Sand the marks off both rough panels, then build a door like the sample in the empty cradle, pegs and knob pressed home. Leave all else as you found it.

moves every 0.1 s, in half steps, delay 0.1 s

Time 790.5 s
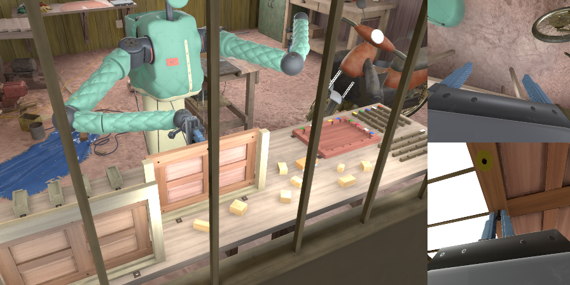C533 R483696546543500410500600500012e334692593 L625697804500600500586500550110e592666687

hold
R501498488
R505498483500500500514
hold
hold
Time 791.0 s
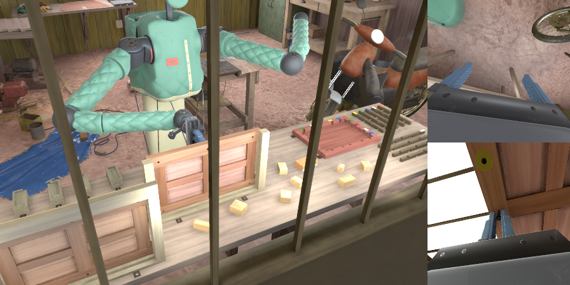C533 R484696546543500410500600500012e334692593 L624697804500600500586500550110e592666687

hold
R496496505
R485496531e496496501
R475498551
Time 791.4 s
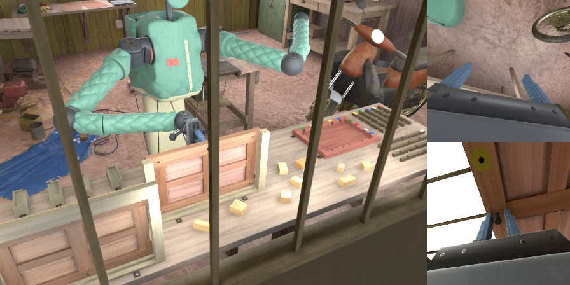C533 R485697544543501410500600501026e335692592 L625697803500600500586500550110e592666687

R480498540
hold
hold
R501500498500500500474
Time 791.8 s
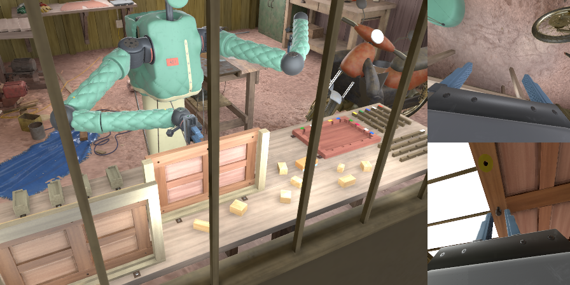C533 R481696551543500410500600500026e332692594 L624697804500600500586500551110e592665688

hold
hold
hold
hold
